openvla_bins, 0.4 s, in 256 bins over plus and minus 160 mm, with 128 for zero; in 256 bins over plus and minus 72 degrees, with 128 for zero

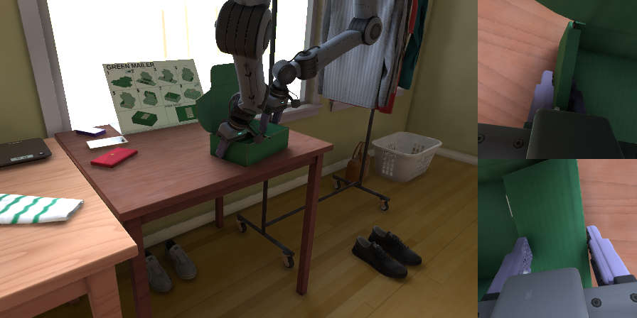R 110 -120 1210, -21 84 50, 63 -27 73, 66. L -56 -22 1098, -38 70 61, 64 -28 72, 13. Base. Camera 429, 1 -92 -39

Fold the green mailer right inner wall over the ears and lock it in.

120 137 147 143 124 136 179 128 128 128 128 128 128 11 128 128 128
